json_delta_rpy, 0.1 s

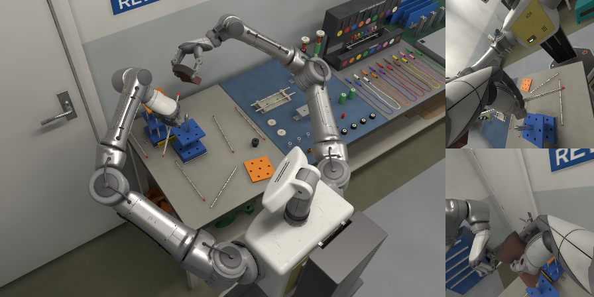R 673 -82 414, -41 71 -57, 86 51 0, 37, tips 13 19 135, 25 73 136, 7 71 136, -11 71 132. L 599 40 303, 13 -24 -96, 87 50 0, 0, tips 18 -43 123, 20 -59 124, 7 -48 71, -11 -45 63. Base. Camera -240 538 1362, 47 -42 -78, -65 -76 1

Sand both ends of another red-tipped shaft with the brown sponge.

{"right": {"grip": 0.21}, "left": {"thumb": {"thumb_x": 0.0, "thumb_y": -1.0, "thumb_z": -0.5}, "index": {"index_x": 0.1, "index_y": 1.0, "index_z": -1.0}}}
